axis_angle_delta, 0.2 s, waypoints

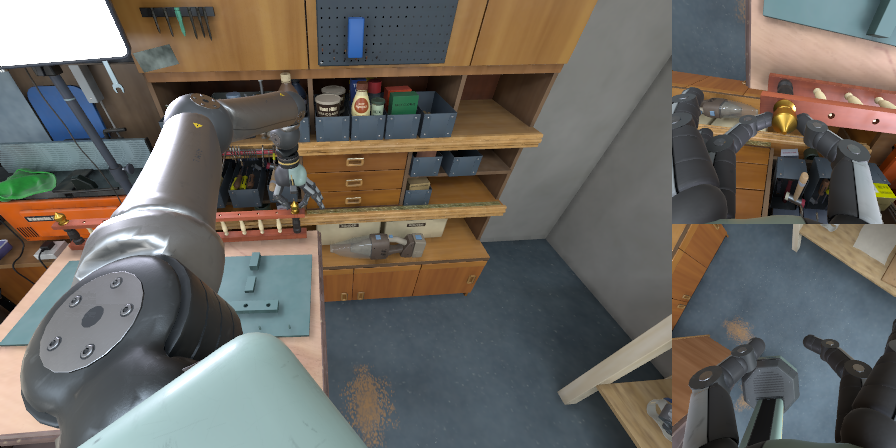R 534 -203 220, 43 -1 -90, -2 -100 0, 40, tips 0 -30 145, 23 102 129, 0 28 147, -23 103 129. L 493 684 136, 1 0 -100, -83 56 0, 19, tips 0 20 144, 23 -85 141, 0 -17 146, -23 -85 141. Base. Head 48 42. Camera 112 65 702, 49 55 -67, 74 -67 0

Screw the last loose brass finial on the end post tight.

right position: 0.0 0.0 0.0; rotation: 0.15 -0.99 -0.03 0.4; gripper: 4.0; thumb: 0.0 0.0 0.0; index: 0.0 0.0 0.0; middle: 0.0 0.1 0.0; ring: 0.0 0.0 0.0
left position: 0.0 0.0 0.2; rotation: 0.01 0.00 -1.00 54.3; gripper: 0.5; thumb: 0.0 -2.8 -1.4; index: 0.0 0.7 0.4; middle: 0.0 3.9 -2.4; ring: 0.0 0.6 0.4
base: 0.0 0.0 0.0
